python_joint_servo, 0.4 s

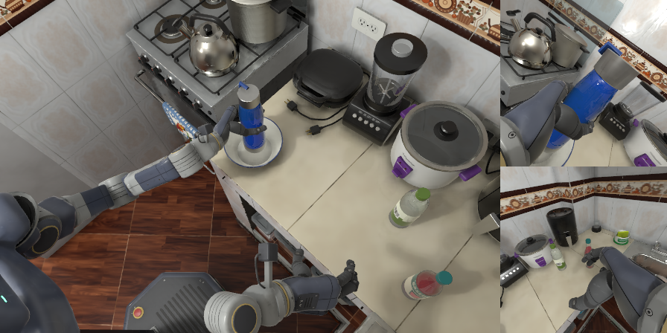R joints 70 96 -57 122 60 -97 121, 481 -285 313, 59 29 -75, 46 -89 2, 81, tips 14 -1 124, 24 95 125, 7 95 125, -10 40 66, -21 39 59. L joints 19 42 -48 95 -13 -61 119, 668 90 208, 76 -56 -33, -59 -80 -2, 34, tips 16 -21 123, 20 -71 124, 4 -68 124, -12 -74 120, -28 -79 109. Torso joints 525. Camera 344 -324 1024, 23 37 -90, 71 -69 -10
right.servo_j([1.220, 1.668, -0.999, 2.137, 1.050, -1.694, 2.106])
right.gripper.move(0.081)
right.move_thumb(0.014, -0.001, 0.124)
right.move_index(0.024, 0.095, 0.125)
right.move_middle(0.007, 0.095, 0.125)
right.move_ring(-0.010, 0.040, 0.066)
right.move_little(-0.021, 0.039, 0.059)
left.servo_j([0.335, 0.731, -0.834, 1.663, -0.227, -1.068, 2.070])
left.gripper.move(0.034)
left.move_thumb(0.016, -0.021, 0.123)
left.move_index(0.020, -0.071, 0.124)
left.move_middle(0.004, -0.068, 0.124)
left.move_ring(-0.012, -0.074, 0.120)
left.move_little(-0.028, -0.079, 0.109)
torso.move(0.525)

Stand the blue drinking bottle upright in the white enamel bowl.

right.servo_j([1.289, 1.607, -0.990, 2.179, 1.007, -1.662, 2.131])
right.move_thumb(0.014, -0.002, 0.124)
right.move_index(0.024, 0.096, 0.125)
right.move_little(-0.021, 0.040, 0.059)
left.servo_j([0.396, 0.727, -0.832, 1.638, -0.157, -0.986, 2.013])
left.gripper.move(0.019)
left.move_thumb(0.018, -0.058, 0.112)
left.move_index(0.020, -0.053, 0.120)
left.move_middle(0.004, -0.055, 0.118)
left.move_ring(-0.012, -0.069, 0.119)
left.move_little(-0.028, -0.076, 0.109)
